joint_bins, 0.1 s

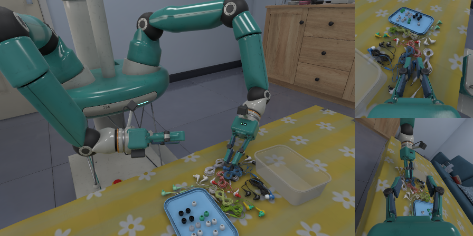R joints 6 73 107 104 64 -45, 497 63 122, 31 94 -12, 77 -17 62, 60. L joints 29 66 85 61 44 29, 565 203 32, 34 -75 -57, -91 -41 -1, 12. Torso joints 280. Camera 955 -176 453, -78 41 -46, 49 87 -5

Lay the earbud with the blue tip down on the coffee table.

128 128 128 128 128 128 159 128 121 133 127 129 130 32 128
